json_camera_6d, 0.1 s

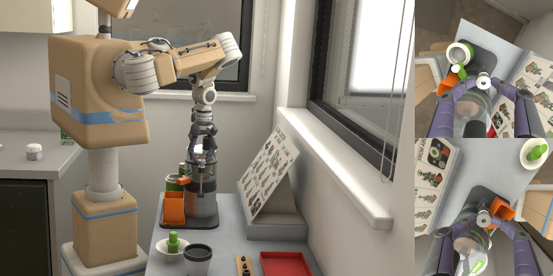R -20 77 1686, -4 97 25, -88 9 -46, 24, tips 0 -21 146, 0 20 146. L -25 26 1877, -4 97 25, 88 -9 47, 24, tips 0 20 146, 0 -20 146. Base. Camera 1525, 4 -97 -26
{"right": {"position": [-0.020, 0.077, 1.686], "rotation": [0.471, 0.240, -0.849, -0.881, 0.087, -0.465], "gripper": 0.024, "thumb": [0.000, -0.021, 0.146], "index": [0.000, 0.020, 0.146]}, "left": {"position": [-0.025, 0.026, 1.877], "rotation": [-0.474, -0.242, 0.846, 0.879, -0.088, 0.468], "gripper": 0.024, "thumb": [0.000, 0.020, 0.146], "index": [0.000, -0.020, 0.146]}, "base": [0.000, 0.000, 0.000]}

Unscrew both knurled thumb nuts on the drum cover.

{"right": {"position": [-0.021, 0.076, 1.685], "rotation": [0.690, 0.208, -0.694, -0.723, 0.153, -0.673], "gripper": 0.027, "thumb": [0.000, -0.023, 0.146], "index": [0.000, 0.023, 0.146]}, "left": {"position": [-0.024, 0.026, 1.876], "rotation": [-0.691, -0.210, 0.692, 0.722, -0.149, 0.676], "gripper": 0.026, "thumb": [0.000, 0.022, 0.146], "index": [0.000, -0.023, 0.146]}, "base": [0.000, 0.000, 0.000]}
